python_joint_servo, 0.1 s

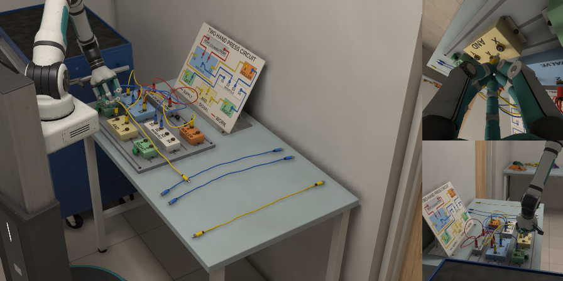R joints -43 47 102 -28 60 82, 444 214 116, -2 -57 -82, 95 -26 16, 7, tips 0 -12 147, 11 -4 147, 8 9 148, -7 9 147, -10 -4 146. Torso joints 793. Base. Camera -770 -1561 1346, 58 59 -55, 71 -70 0
arm.servo_j([-0.743, 0.824, 1.784, -0.494, 1.042, 1.424])
arm.gripper.move(0.007)
arm.move_thumb(0.000, -0.012, 0.147)
arm.move_index(0.011, -0.004, 0.147)
arm.move_middle(0.008, 0.009, 0.148)
arm.move_ring(-0.007, 0.009, 0.147)
arm.move_little(-0.010, -0.004, 0.146)
torso.move(0.793)
base.move(0.000, 0.000, 0.000)

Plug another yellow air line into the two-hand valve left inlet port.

arm.gripper.move(0.000)
arm.move_thumb(0.000, -0.011, 0.147)
arm.move_index(0.010, -0.004, 0.146)
arm.move_middle(0.006, 0.008, 0.147)
arm.move_ring(-0.005, -0.007, 0.138)
arm.move_little(-0.002, 0.009, 0.139)
